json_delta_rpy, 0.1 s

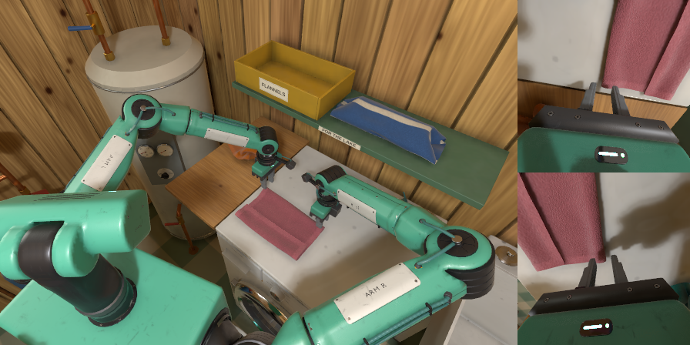R 574 -257 46, 0 -1 -100, 96 -28 0, 28. L 650 -25 53, 1 -1 -100, -96 29 -1, 29. Base. Camera 11 -306 899, 59 29 -75, 41 -91 -3

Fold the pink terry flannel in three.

{"right": {"position": {"x": 0.2, "y": 0.0, "z": -0.3}}}
